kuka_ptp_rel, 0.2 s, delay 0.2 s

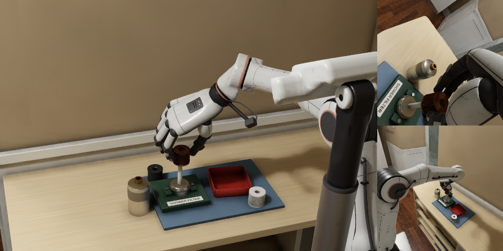R joints -13 13 95 25 67 -128, 619 256 163, 33 4 -94, -11 99 1, 37, tips 22 39 176, 30 97 178, 6 97 178, -17 93 173, -39 96 155. Torso joints 426. Base. Camera -756 547 1095, 84 -19 -52, -20 -98 3

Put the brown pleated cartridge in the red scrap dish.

PTP_REL {A1 3.71, A2 -0.35, A3 4.35, A4 3.07, A5 -3.82, A6 -2.05}
GRIP(22.6)
